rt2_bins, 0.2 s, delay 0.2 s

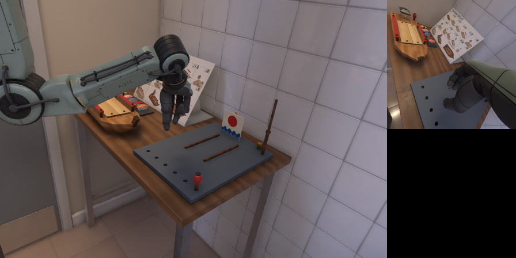R 474 60 1005, -4 0 -100, 58 81 -3, 35, tips 19 29 149, 31 83 150, 8 83 150, -13 48 80. Base. Camera 230 -644 1372, 38 80 -46, 92 -37 10

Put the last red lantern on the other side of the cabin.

0 136 91 128 128 126 124 178 128 128 128 128 128 128 128 128 128 128 128 128 128 128 128
